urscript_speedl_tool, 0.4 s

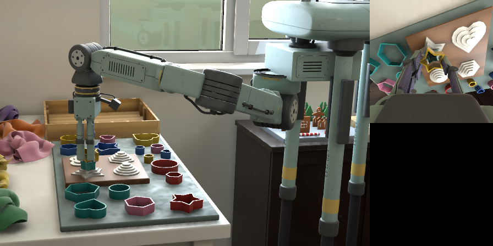R -242 450 1490, 0 100 0, 6 0 100, 45. Base. Camera 547, 1 24 97, 100 -2 0

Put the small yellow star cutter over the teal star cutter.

speedl(in_tool([0.000, 0.000, 0.049, 0.00, 0.00, 0.00]), a=5)
rq_move(171)
set_base([0.000, 0.000, 0.000])
